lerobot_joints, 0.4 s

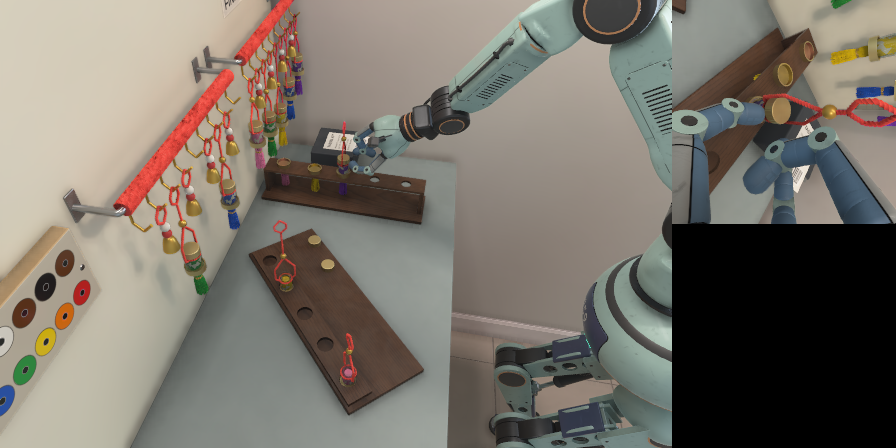R joints 25 26 112 -42 -25 86, 589 -215 920, 79 -9 -60, 26 -84 47, 35, tips 0 -28 140, -18 -11 95, -24 14 147. Torso joints 210. Base. Camera 418 679 1564, 16 -70 -69, -97 -23 0
{"j1.pos": 24.7, "j2.pos": 25.6, "j3.pos": 111.6, "j4.pos": -42.4, "j5.pos": -25.1, "j6.pos": 86.2, "grip.pos": 25, "thumb_x.pos": 0.0, "thumb_y.pos": -27.9, "thumb_z.pos": 139.8, "index_x.pos": -17.7, "index_y.pos": -10.7, "index_z.pos": 95.5, "middle_x.pos": -24.4, "middle_y.pos": 13.8, "middle_z.pos": 146.7, "t1.pos": 209.6, "forward.pos": 0.0, "left.pos": 0.0, "turn_left.pos": 0.0}

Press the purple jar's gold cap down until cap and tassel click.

{"j1.pos": 33.2, "j2.pos": 31.7, "j3.pos": 104.7, "j4.pos": -71.0, "j5.pos": -43.5, "j6.pos": 114.1, "grip.pos": 25, "thumb_x.pos": 0.0, "thumb_y.pos": -27.9, "thumb_z.pos": 139.1, "index_x.pos": -17.8, "index_y.pos": -10.7, "index_z.pos": 95.3, "middle_x.pos": -24.9, "middle_y.pos": 14.0, "middle_z.pos": 146.7, "t1.pos": 209.6, "forward.pos": 0.0, "left.pos": 0.0, "turn_left.pos": 0.0}
